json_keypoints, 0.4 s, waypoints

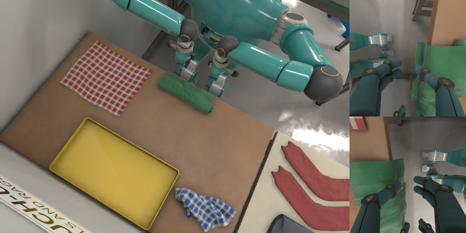R 337 -72 828, 0 1 -100, -100 0 0, 25, tips 0 -22 146, 12 20 147, -12 20 146. L 324 69 825, 2 0 -100, 100 0 2, 26, tips 0 22 146, 12 -21 147, -12 -20 147. Base. Camera 823 101 1669, -31 -10 -95, -49 87 7
{"right": {"points": [338.1, -73.2, 948.0, 359.8, -71.8, 827.9, 315.1, -72.0, 828.1], "thumb": [0.0, -21.5, 145.6], "index": [11.5, 20.4, 146.6], "middle": [-11.5, 20.1, 146.5]}, "left": {"points": [322.4, 68.7, 945.1, 347.1, 68.4, 825.5, 301.5, 68.6, 824.7], "thumb": [0.0, 22.1, 145.6], "index": [11.5, -20.7, 146.5], "middle": [-11.5, -20.4, 146.6]}, "base": [0.0, 0.0, 0.000]}

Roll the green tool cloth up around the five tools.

{"right": {"points": [323.5, -72.3, 950.4, 344.2, -70.9, 828.8, 286.7, -71.1, 832.6], "thumb": [0.0, -28.3, 145.6], "index": [11.5, 26.9, 146.6], "middle": [-11.5, 26.9, 146.5]}, "left": {"points": [310.2, 67.8, 949.1, 333.1, 67.5, 827.8, 275.3, 67.7, 830.7], "thumb": [0.0, 27.4, 145.6], "index": [11.5, -26.0, 146.5], "middle": [-11.5, -27.1, 146.7]}, "base": [-0.3, 0.0, 0.000]}
